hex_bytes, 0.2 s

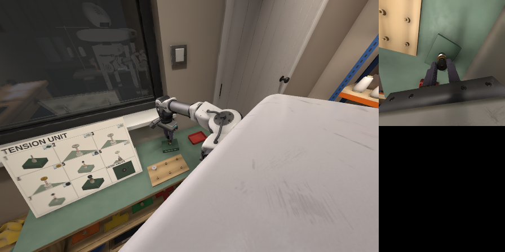R -121 518 545, 0 100 0, -83 0 56, 24. Base. Camera 609, 0 62 78, 100 0 0

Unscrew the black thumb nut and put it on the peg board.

8008008007FD8002B8D69800800800
